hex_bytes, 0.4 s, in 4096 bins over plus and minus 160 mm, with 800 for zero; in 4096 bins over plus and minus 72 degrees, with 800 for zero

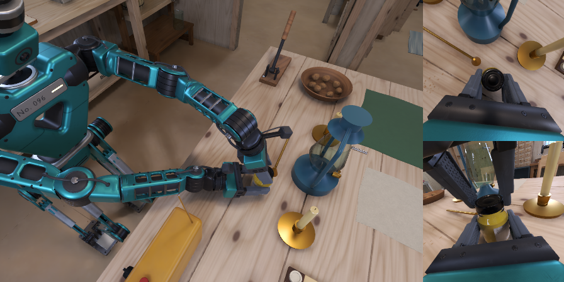R 174 641 358, 98 15 8, 8 0 -100, 59. L 176 589 358, 47 88 -5, -10 0 -99, 50. Camera 1445, 2 78 62, 100 -3 0

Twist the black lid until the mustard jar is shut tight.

8008008008008008007957F280880B66F800AEE87A
